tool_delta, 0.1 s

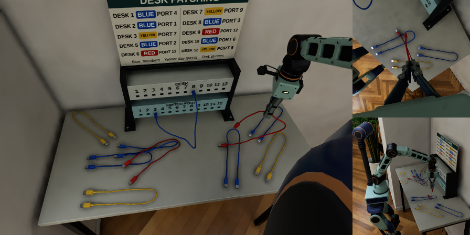R 358 592 521, 0 100 1, 29 -1 96, 3. Base. Camera 820, 1 77 64, 100 -2 0

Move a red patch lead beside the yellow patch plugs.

R475492533500500509497 B500500500
